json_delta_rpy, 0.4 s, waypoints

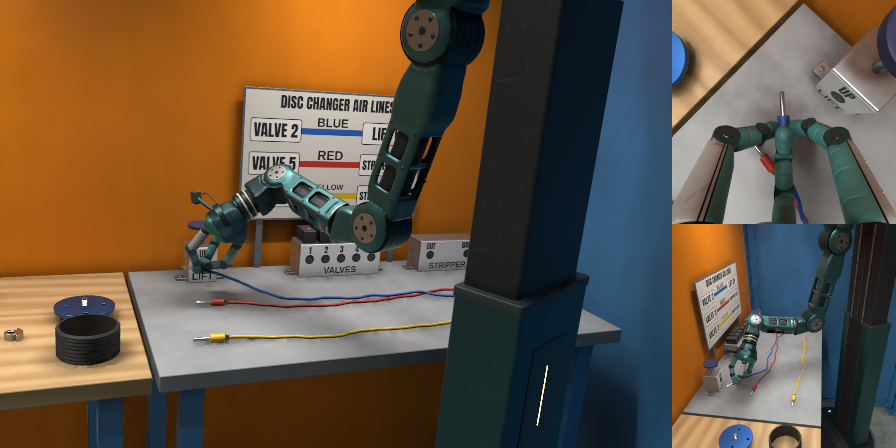R 531 101 911, 41 17 -90, -15 -96 -25, 10, tips 0 -14 150, 13 8 152, 9 -5 134. Base. Camera -529 927 1356, 63 -74 -24, -74 -66 8

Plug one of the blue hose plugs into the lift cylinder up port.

{"arm": {"position": {"x": -4.9, "y": -4.4, "z": 1.9}, "rotation": {"roll": 0.8, "pitch": 0.4, "yaw": -17.8}, "grip": 0.00, "thumb": {"thumb_x": 0.0, "thumb_y": 9.0, "thumb_z": -4.7}, "index": {"index_x": -12.9, "index_y": -6.9, "index_z": -7.4}, "middle": {"middle_x": 0.0, "middle_y": -0.5, "middle_z": -0.2}}, "base": {"forward": -0.1, "left": 0.0, "turn_left": 0.0}}
